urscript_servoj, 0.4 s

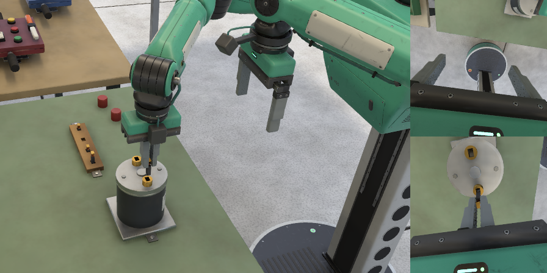R joints 99 -3 -104 52 -75 85 -39, 711 69 198, 1 -1 -100, -100 -2 -1, 7. L joints 125 41 -103 97 -63 97 -125, 560 205 400, 0 0 -100, 0 -100 0, 110. Torso joints 667. Camera 1003 870 914, -37 -71 -60, -91 39 10
servoj([1.7351, -0.0442, -1.8114, 0.9068, -1.3030, 1.4765, -0.6759]) # right
rq_move(239) # right
servoj([2.1822, 0.7071, -1.7931, 1.6970, -1.0960, 1.6958, -2.1731]) # left
rq_move(0) # left
set_torso([0.667])

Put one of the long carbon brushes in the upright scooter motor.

servoj([1.7209, -0.0470, -1.8172, 0.9007, -1.3097, 1.4660, -0.6712]) # right
rq_move(254) # right
